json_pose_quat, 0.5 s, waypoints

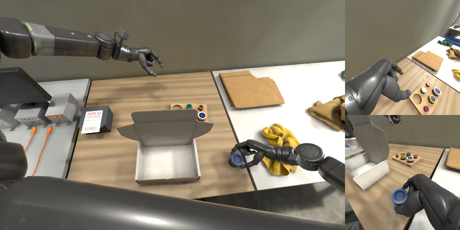R 277 -233 840, -37 56 -74, 84 55 0, 30, tips 15 14 124, 15 75 125, 7 43 73, -10 40 65, -21 39 58. L 561 146 1020, -20 -68 -71, -96 28 0, 32, tips 15 -14 124, 14 -79 126, 6 -43 74, -10 -40 66, -21 -39 60. Base. Head 8 57. Camera 62 9 1447, 54 8 -84, 14 -99 0
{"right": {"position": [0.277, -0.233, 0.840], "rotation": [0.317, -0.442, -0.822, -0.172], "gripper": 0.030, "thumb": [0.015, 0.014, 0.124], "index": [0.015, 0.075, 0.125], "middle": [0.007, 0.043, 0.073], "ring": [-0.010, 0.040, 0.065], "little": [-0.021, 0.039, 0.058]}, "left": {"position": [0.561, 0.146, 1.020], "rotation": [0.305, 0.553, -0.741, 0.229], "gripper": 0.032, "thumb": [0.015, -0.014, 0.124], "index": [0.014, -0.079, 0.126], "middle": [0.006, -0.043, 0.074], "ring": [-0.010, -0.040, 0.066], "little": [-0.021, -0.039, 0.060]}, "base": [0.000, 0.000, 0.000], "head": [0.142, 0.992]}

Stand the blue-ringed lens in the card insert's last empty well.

{"right": {"position": [0.315, -0.195, 0.875], "rotation": [0.317, -0.431, -0.823, -0.188], "gripper": 0.014, "thumb": [0.016, 0.027, 0.122], "index": [0.016, 0.064, 0.123], "middle": [0.007, 0.043, 0.067], "ring": [-0.010, 0.040, 0.059], "little": [-0.020, 0.040, 0.054]}, "left": {"middle": [0.006, -0.043, 0.073], "ring": [-0.010, -0.041, 0.066], "little": [-0.021, -0.039, 0.059]}, "head": [0.144, 0.991]}
